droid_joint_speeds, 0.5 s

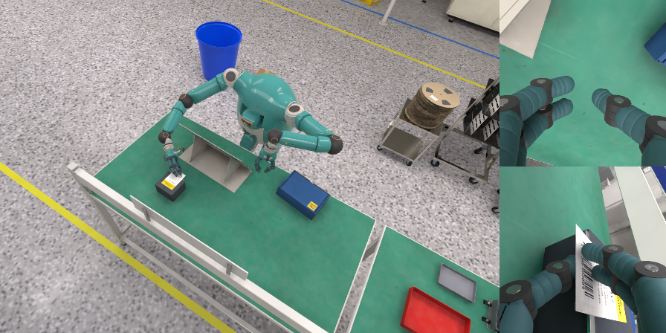R joints 65 45 -46 65 134 -41 -51, 668 -84 77, 39 88 -28, 50 6 86, 2, tips 0 -8 145, 12 7 147, -12 15 147. L joints 99 94 -64 128 101 -88 -2, 401 289 201, 19 1 -98, -49 87 -8, 16, tips 0 17 146, 12 -16 146, -12 -16 147. Torso joints 454. Base. Camera 1219 696 1464, -50 -30 -81, -63 77 10

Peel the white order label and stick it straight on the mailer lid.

[0.00, 0.00, 0.00, 0.00, 0.00, 0.00, 0.00, 1.00, 0.000, 0.013, -0.007, 0.000, -0.006, -0.005, 0.000, -0.016, -0.005, 0.00, 0.00, 0.00, 0.00, 0.00, 0.00, 0.00, 0.87, 0.000, 0.000, 0.000, 0.000, 0.000, 0.000, 0.000, 0.000, 0.000, 0.000, 0.000, 0.000, 0.000]
